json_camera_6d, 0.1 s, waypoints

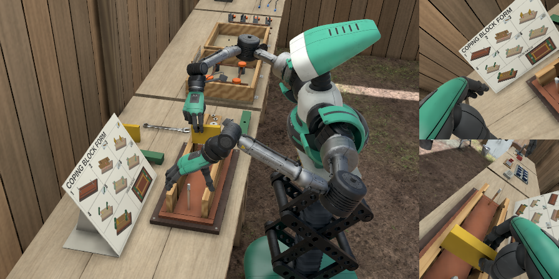R -36 -44 1786, 7 84 54, -17 54 -82, 13, tips 16 31 124, 23 59 125, 6 58 125, -10 43 56, -22 42 51. L -52 130 1346, -2 83 56, 98 13 -15, 96, tips 15 12 123, 21 -106 124, 4 -106 125, -13 -107 122, -28 -104 102. Base. Camera 1148, 3 -83 -56
{"right": {"position": [-0.036, -0.044, 1.786], "rotation": [0.982, 0.036, -0.183, -0.173, 0.544, -0.821], "gripper": 0.013, "thumb": [0.016, 0.031, 0.124], "index": [0.023, 0.059, 0.125], "middle": [0.006, 0.058, 0.125], "ring": [-0.010, 0.043, 0.056], "little": [-0.022, 0.042, 0.051]}, "left": {"position": [-0.052, 0.130, 1.346], "rotation": [0.197, -0.550, 0.812, 0.980, 0.130, -0.149], "gripper": 0.096, "thumb": [0.015, 0.012, 0.123], "index": [0.021, -0.106, 0.124], "middle": [0.004, -0.106, 0.125], "ring": [-0.013, -0.107, 0.122], "little": [-0.028, -0.104, 0.102]}, "base": [0.000, 0.000, 0.000]}

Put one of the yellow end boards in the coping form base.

{"right": {"position": [-0.038, -0.041, 1.788], "rotation": [0.984, 0.055, -0.171, -0.173, 0.543, -0.822], "gripper": 0.000, "thumb": [0.016, 0.048, 0.118], "index": [0.022, 0.051, 0.123], "middle": [0.006, 0.050, 0.121], "ring": [-0.010, 0.043, 0.055], "little": [-0.021, 0.040, 0.052]}, "left": {"position": [-0.052, 0.130, 1.347], "rotation": [0.186, -0.550, 0.814, 0.982, 0.123, -0.142], "gripper": 0.096, "thumb": [0.015, 0.012, 0.123], "index": [0.021, -0.106, 0.124], "middle": [0.004, -0.106, 0.125], "ring": [-0.013, -0.107, 0.122], "little": [-0.028, -0.104, 0.102]}, "base": [0.000, 0.000, 0.000]}
